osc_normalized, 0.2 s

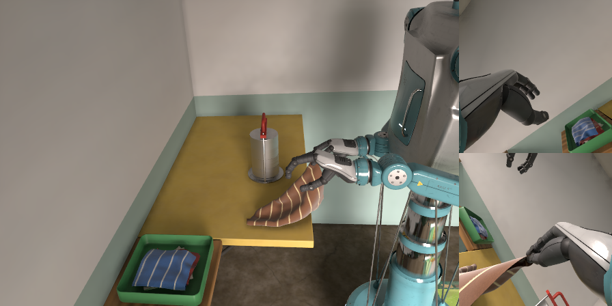R 368 -3 225, 81 -6 -58, 56 35 75, 0, tips 14 41 125, 23 49 125, 4 48 126. L 427 275 336, 79 -2 -61, -61 -3 -79, 41, tips 15 -19 124, 21 -75 125, 4 -75 125. Base. Camera 439 1079 865, 16 -86 -48, -99 -14 -8

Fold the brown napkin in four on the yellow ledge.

[0.006, 0.078, 0.011, -0.031, -0.013, 0.118, 1.00, 0.000, 0.000, 0.000, 0.000, 0.000, 0.000, 0.000, 0.000, 0.000, -0.065, 0.093, -0.139, -0.076, -0.005, -0.107, 0.12, 0.000, 0.000, 0.000, 0.000, -0.007, -0.003, 0.000, 0.000, 0.000, 0.000, 0.000, 0.000]
